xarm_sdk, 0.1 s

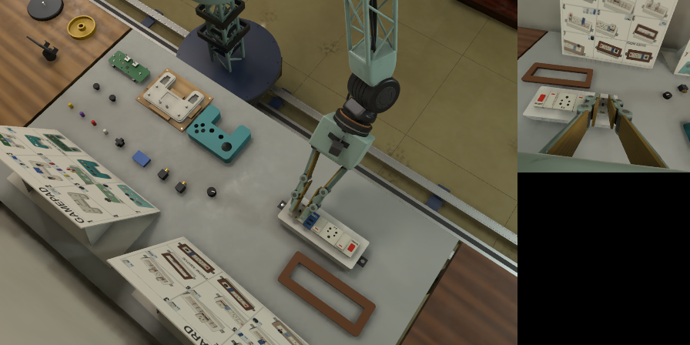R 774 -575 77, -1 -71 -70, -100 2 0, 20. Base. Camera 925 -902 1124, -26 30 -92, 80 60 -3
arm.set_servo_cartesian([773.5, -575.1, 76.9, -180.0, -45.2, -91.0])
arm.set_gripper_position(98)
base.move(0.0, 0.0, 0.0)

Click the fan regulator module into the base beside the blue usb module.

arm.set_servo_cartesian([773.8, -575.4, 67.9, -180.0, -45.1, -90.9])
